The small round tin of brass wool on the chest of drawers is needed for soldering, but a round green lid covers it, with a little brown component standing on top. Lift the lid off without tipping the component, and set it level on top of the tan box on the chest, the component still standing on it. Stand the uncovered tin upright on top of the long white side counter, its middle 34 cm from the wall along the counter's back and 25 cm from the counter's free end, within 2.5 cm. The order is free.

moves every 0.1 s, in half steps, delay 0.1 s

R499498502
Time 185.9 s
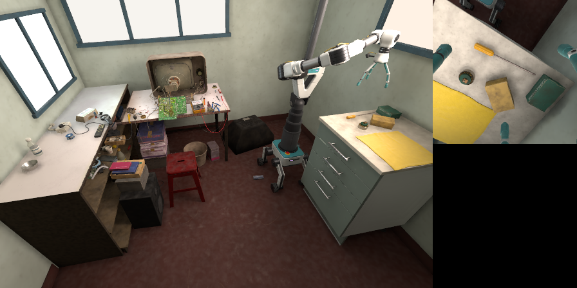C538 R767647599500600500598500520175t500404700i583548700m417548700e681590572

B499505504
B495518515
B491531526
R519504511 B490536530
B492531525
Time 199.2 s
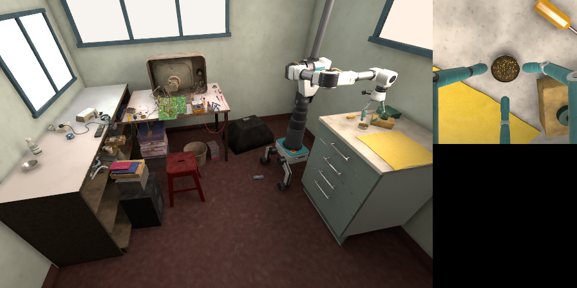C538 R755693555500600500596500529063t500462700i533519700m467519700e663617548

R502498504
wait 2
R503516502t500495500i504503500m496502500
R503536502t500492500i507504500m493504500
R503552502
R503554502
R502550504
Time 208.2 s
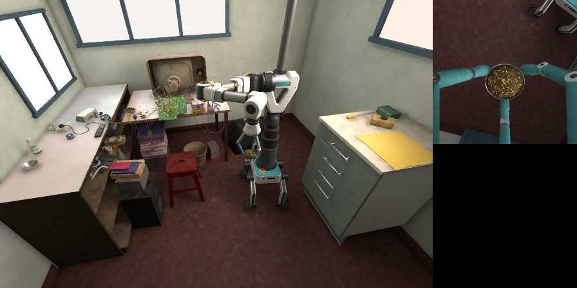C538 R536684458500600500600500500053t500467699i528516699m471517699e479622530

B559483457
B561482456
B563481454
B565481453
B567481452
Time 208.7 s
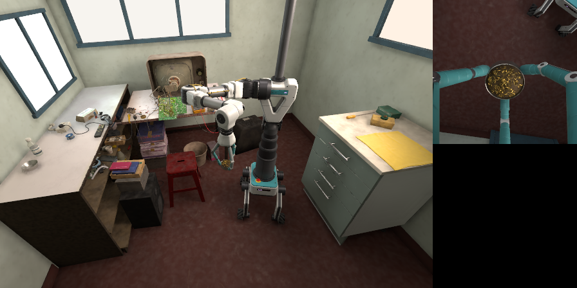C538 R502684439500600500598500483053t500467699i528516699m471517699e459622520

B568480451
B569479450
B570479450
B571478449
B571478448
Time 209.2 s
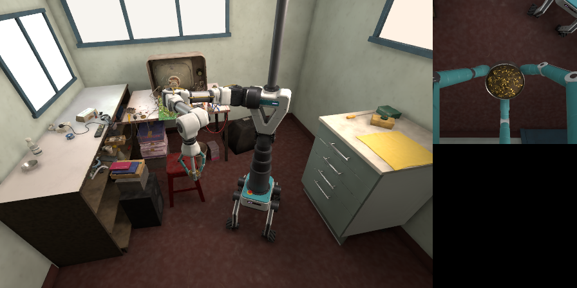C538 R461684424500600500593500464053t500467699i528516699m471517699e434622511

B572478448
B572479448
B572478448
B572478448
B572478448
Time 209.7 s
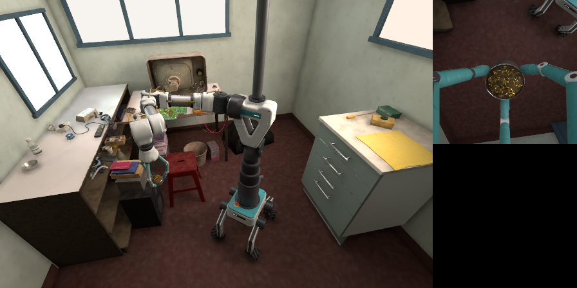C538 R416684417500600500584500446053t500467699i528516699m471517699e406622508

B571479448
B570479449
B569479450
B568479450
B567480451
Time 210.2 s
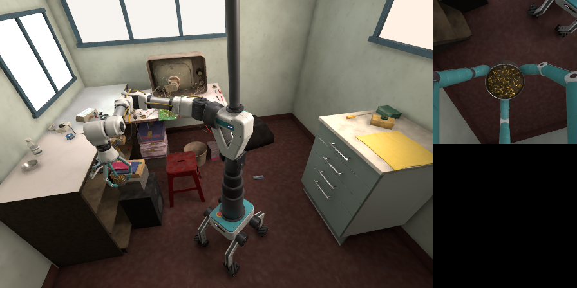C538 R371684419500600500572500431053t500467699i528516699m471517699e379622511

B566481453
B564481454
B562482455
B560482457
B558483458
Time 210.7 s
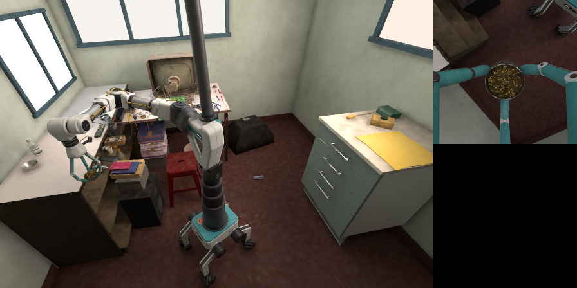C538 R331684429500600500559500419053t500467699i528516699m471516699e355622517

B555484460
B553485462
B550485463
B548486465
B545488468
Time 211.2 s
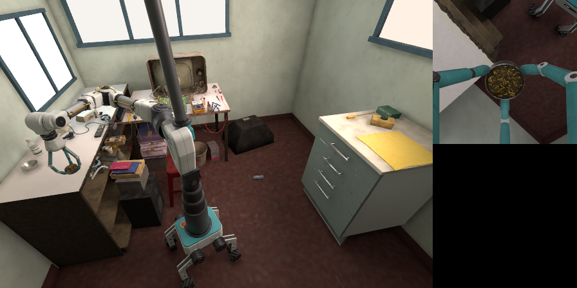C538 R299684443500600500546500411053t500467699i528516699m471516699e336622526

B542489470
B538489472
B535490475
B532491477
B529492479
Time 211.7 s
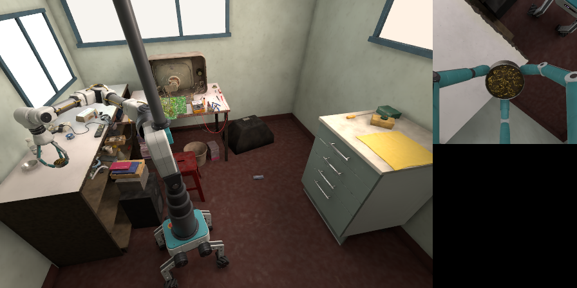C538 R278684455500600500536500407053t500467699i528516699m471516699e323622534

B525493482
B521495485
B517496487
B514497490
B511497493
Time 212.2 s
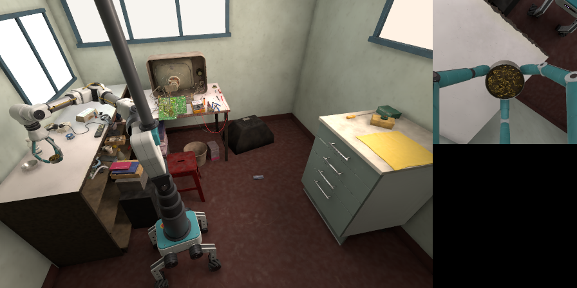C538 R266684463500600500531500405053t500467699i528516699m471516699e316622540

B507498495
hold
hold
hold
hold
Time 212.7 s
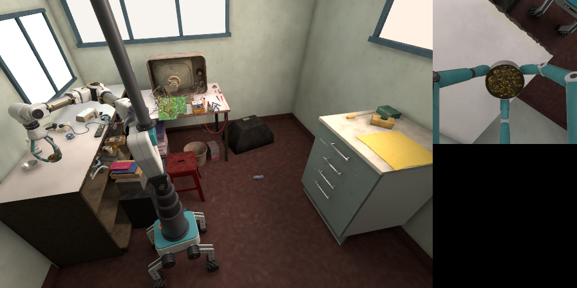C538 R264684465500600500530500404053t500467699i528516699m471516699e314622541

hold
hold
R490506515
R474518533
R457536558m520489494
R444548573
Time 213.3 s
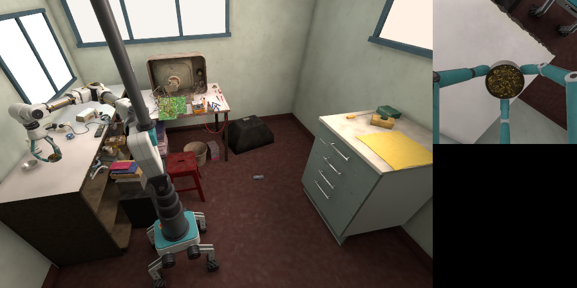C538 R263686467500600500530500404053t500467699i528516699m471516699e314623542

R438558581
R437564583
R440568578e508524513
R445570571
R454570563
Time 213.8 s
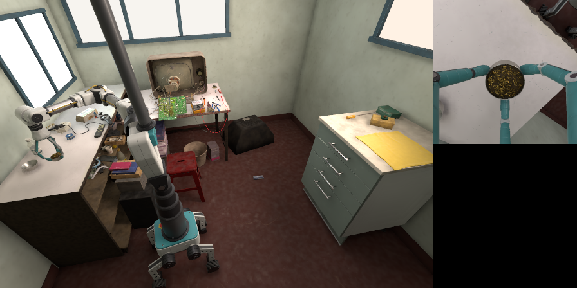C538 R250698482501600500530499404053t500467699i529516699m471517699e317628546

R463572552
R472570539
R480568528
R488562516
R494556508
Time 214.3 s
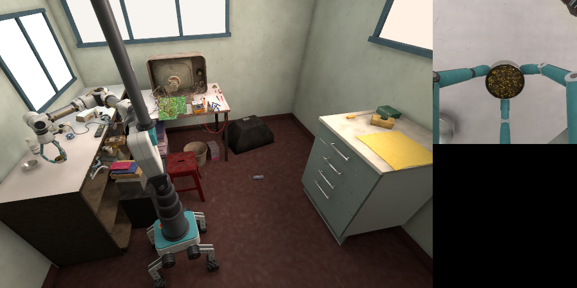C538 R242713493501600500530499404053t500467699i529516699m472517699e317633547

R500548503
R503540500
R503530500
R501522498i480488494m519487494
hold
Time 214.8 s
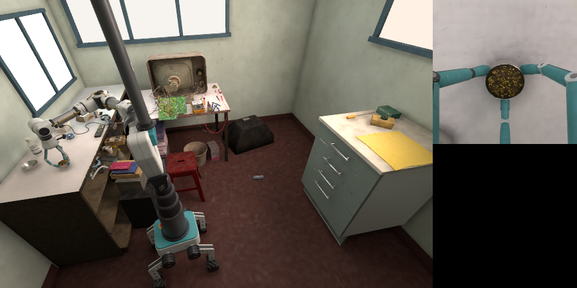C538 R241723494500600500530500404053t500467699i529516699m472517699e317637546

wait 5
R504496498
hold
R502494497
hold
hold
R504496498t500507499i490494498m510494498
Rt500499500i500500501m500500501
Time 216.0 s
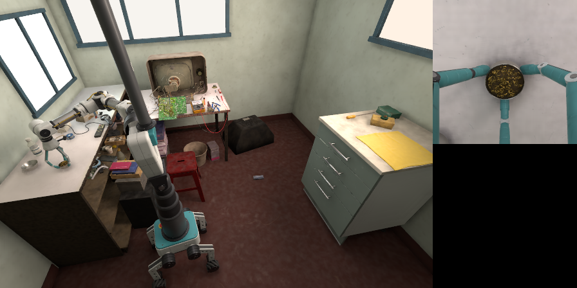C538 R241725494500600500530500404054t500467699i528517699m471516699e316638546

Ri501500500m499500500
Rt500499500i501501500m499501500
Rt500499500i501501499m499501499
Rt500498500i502501500m498501500
Rt500491500i508504500m493504500
Rt500490500i509505500m492505500
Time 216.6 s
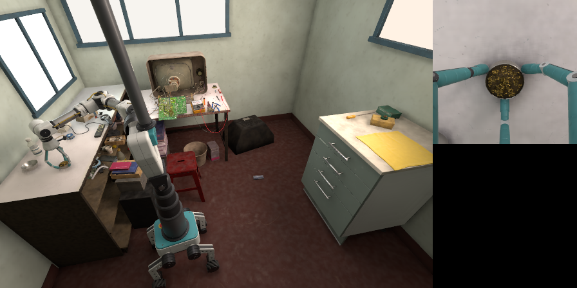C538 R241725494500600500530500404060t500464699i531518699m468518699e316638546

Ri507504500
Rm497502500
Rt500499501
hold
R501486498e498492499
R501466498e498484499
R503438500
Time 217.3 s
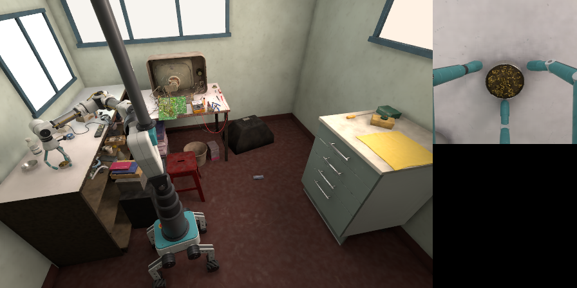C538 R241724494500600500530500404079t500454700i539523699m461523699e316638546

R506410499
R511390495
R521382488
R535382481
R550388474e512462511
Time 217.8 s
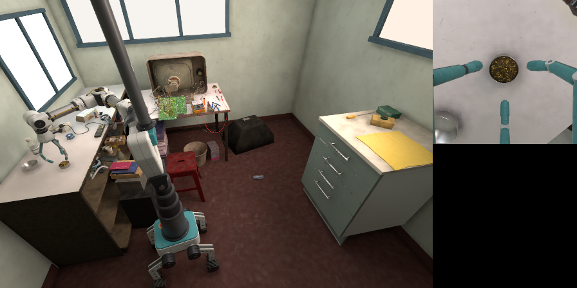C538 R242708493500600500530500404079t500454700i539523699m461523699e317632547

R558400470
R558416470
R549440476
R530464485
R516484492
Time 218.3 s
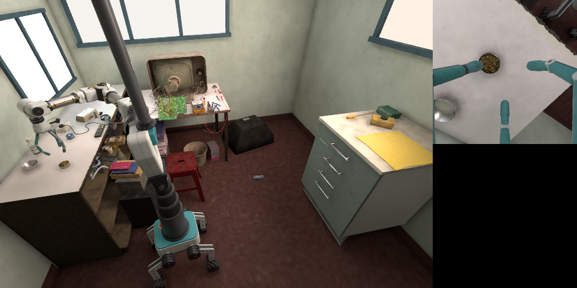C538 R252689488499600500529500404079t500454700i539523699m461523699e320626550

hold
hold
hold
hold
hold
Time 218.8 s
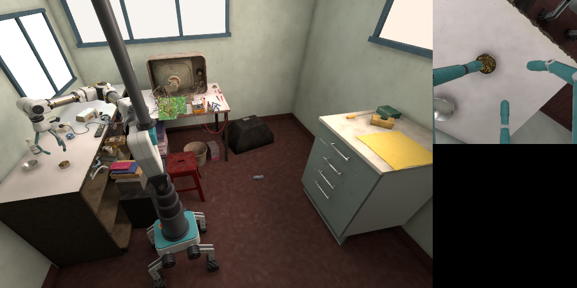C538 R254687487500600500530500404079t500454700i539523699m461523699e320625550

hold
hold
hold
hold
hold
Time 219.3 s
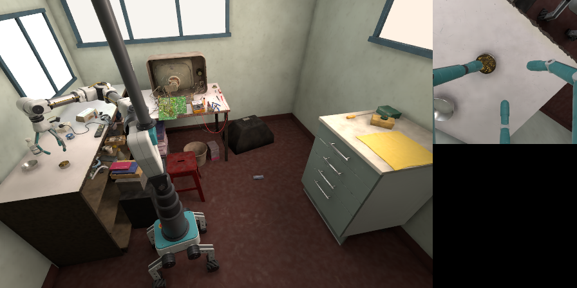C538 R254687487500600500530500404079t500454700i539523699m461523699e320625550

done
